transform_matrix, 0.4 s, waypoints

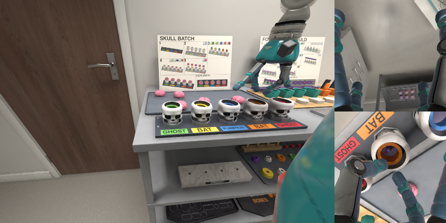R 202 -493 111, 0 1 -100, 87 -50 -1, 12, tips 0 -13 123, 94 0 111, 0 13 123, -93 0 112. L 396 370 265, 0 0 -100, 0 -100 0, 126, tips 0 73 123, 73 0 123, 0 -73 123, -73 0 123. Base. Head -41 29. Camera 145 -60 214, 66 -58 -48, -66 -75 0
right matrix: 0.498 0.867 -0.003 0.202 0.867 -0.498 0.007 -0.493 0.005 -0.006 -1.000 0.111; gripper: 0.012; thumb: 0.000 -0.013 0.123; index: 0.094 0.000 0.111; middle: 0.000 0.013 0.123; ring: -0.093 0.000 0.112
left matrix: 1.000 0.001 -0.003 0.396 0.001 -1.000 -0.001 0.370 -0.003 0.001 -1.000 0.265; gripper: 0.126; thumb: 0.000 0.073 0.123; index: 0.073 0.000 0.123; middle: 0.000 -0.073 0.123; ring: -0.073 0.000 0.123
base: 0.000 0.000 0.000
head: -0.722 0.498

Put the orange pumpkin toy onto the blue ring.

right matrix: 0.815 0.580 0.000 0.199 0.580 -0.815 0.006 -0.481 0.004 -0.005 -1.000 0.110; gripper: 0.037; thumb: 0.000 -0.025 0.123; index: 0.096 0.000 0.108; middle: 0.000 0.025 0.123; ring: -0.096 0.000 0.108
left matrix: 1.000 0.001 -0.002 0.396 0.001 -1.000 -0.001 0.370 -0.002 0.001 -1.000 0.265
